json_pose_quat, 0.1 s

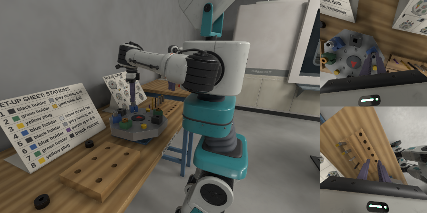R 361 -360 192, 0 0 -100, -81 59 0, 30. L 514 -101 163, 0 0 -100, 42 -91 0, 16. Base. Camera -45 691 472, 40 -85 -35, -90 -43 2
{"right": {"position": [0.361, -0.360, 0.192], "rotation": [0.000, -0.455, 0.890, 0.000], "gripper": 0.030}, "left": {"position": [0.514, -0.101, 0.163], "rotation": [0.001, 0.977, 0.213, 0.001], "gripper": 0.016}, "base": [0.000, 0.000, 0.000]}

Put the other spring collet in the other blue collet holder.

{"right": {"position": [0.362, -0.360, 0.192]}, "left": {"position": [0.514, -0.101, 0.153], "rotation": [0.002, 0.977, 0.212, 0.002], "gripper": 0.000}}
